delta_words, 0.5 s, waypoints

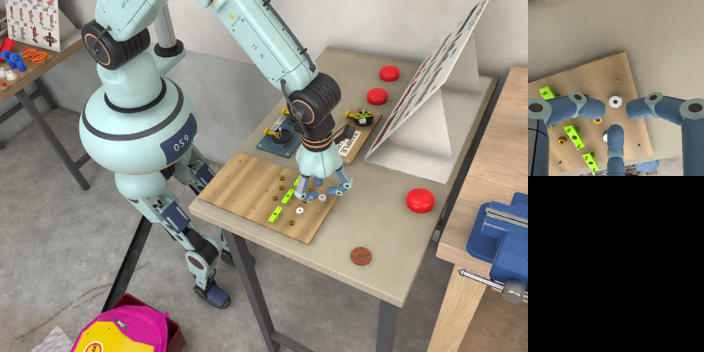R 15 716 612, 0 100 1, 18 1 -98, 24, tips 0 -20 132, 17 10 133, -17 10 133. Base. Camera 744, -11 72 68, 99 16 0

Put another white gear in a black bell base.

R down 29 away 1 open 1i500500500m500500500
